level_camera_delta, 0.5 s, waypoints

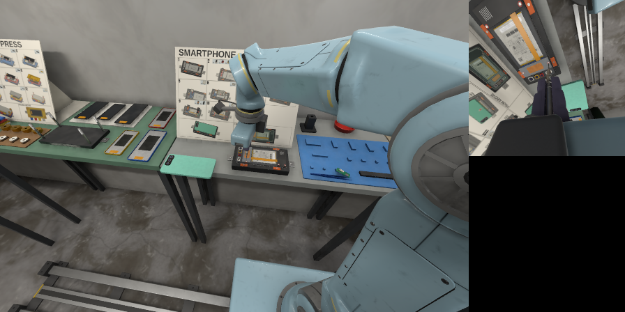R 37 329 367, 1 100 0, -34 1 -94, 7. Base. Head 8 46. Camera 427, 0 72 70, 100 0 0

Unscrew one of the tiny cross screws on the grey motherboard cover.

R496505500498388499493 B500500500
